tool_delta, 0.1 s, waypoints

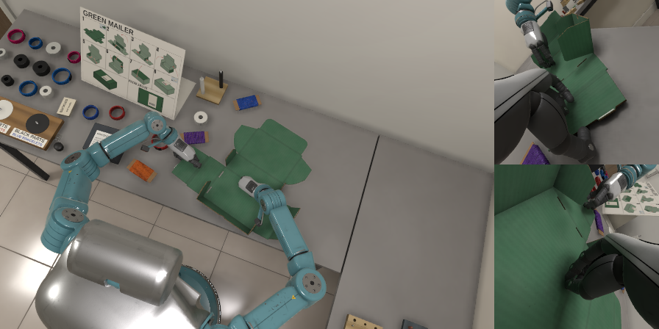R 89 1363 441, 17 94 28, -78 -4 62, 0, tips 15 41 123, 22 48 123, 4 50 122. L -145 1380 539, 12 99 -6, -86 13 49, 31, tips 16 -15 107, 16 -78 107, 6 -43 74. Base. Camera 1381, 5 93 36, 100 -5 0

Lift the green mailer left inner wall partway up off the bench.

R508496512501502499501t504509497i498502500m500500500 L501493499500501501499t500498500i500500500m500500500
